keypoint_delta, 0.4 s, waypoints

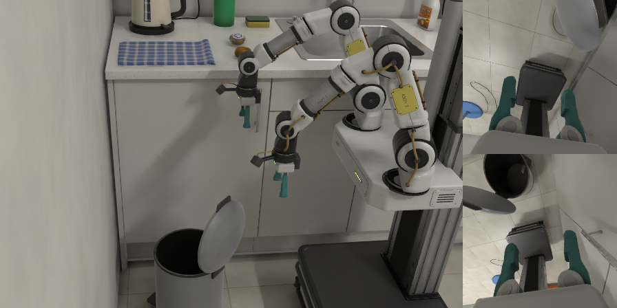R 81 781 1560, 0 100 0, -13 0 99, 72. L 181 839 1260, 0 100 0, -13 0 99, 72. Camera 1564, 2 51 86, 100 -5 0

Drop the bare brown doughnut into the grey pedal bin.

R543378499389483508429482509 L500500500
